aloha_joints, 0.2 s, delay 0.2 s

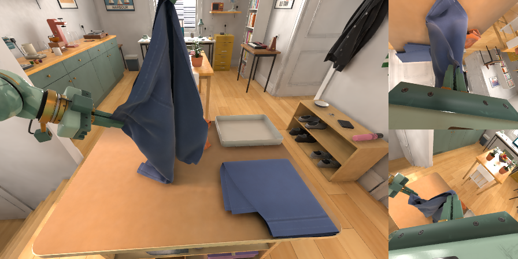R joints 135 17 -79 78 -115 88 -27, 569 17 547, 65 42 -63, 75 -47 47, 2. L joints 76 63 -51 116 112 -69 -16, 529 191 276, 45 -64 -62, 89 26 37, 3. Torso joints 278. Base. Head -3 38. Camera 177 -3 525, 78 -3 -62, -4 -100 0
[1.323, 1.103, -0.885, 2.032, 1.962, -1.208, -0.278, 0.03, 2.363, 0.293, -1.375, 1.357, -2.003, 1.536, -0.464, 0.02, 0.278, 0.000, 0.000, 0.000, -0.044, 0.672]

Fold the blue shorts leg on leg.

[1.416, 1.171, -0.842, 2.028, 2.016, -1.366, -0.419, 0.01, 2.391, 0.315, -1.409, 1.414, -2.004, 1.569, -0.531, 0.03, 0.278, 0.000, 0.000, 0.000, -0.044, 0.672]
